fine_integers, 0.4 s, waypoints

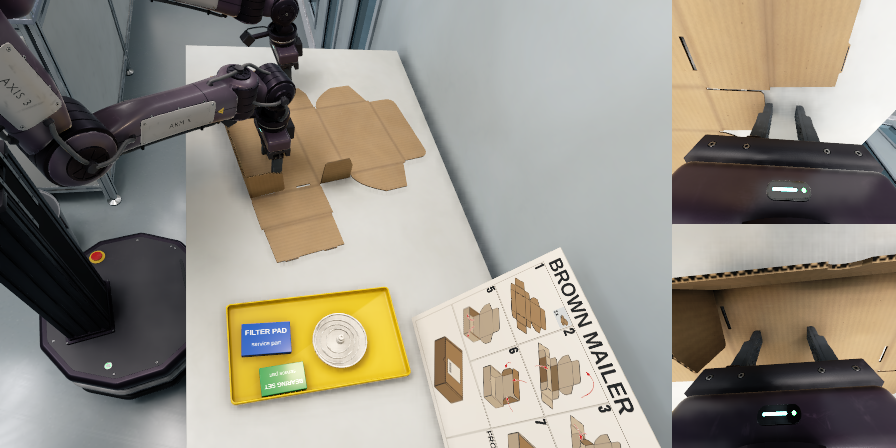R 436 -40 865, 1 0 -100, -2 100 0, 65. L 552 225 863, 11 0 -99, 4 100 0, 32. Base. Camera 242 -641 1589, 32 46 -83, 92 -35 16
43614,-4023,86486,-306,31309,13,6463,55223,22464,86303,636,30291,-32,3198,0,0,0

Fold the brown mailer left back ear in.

43323,-4139,85256,-336,31345,-68,6472,54514,21997,86524,-1658,28083,224,3367,16,0,-8
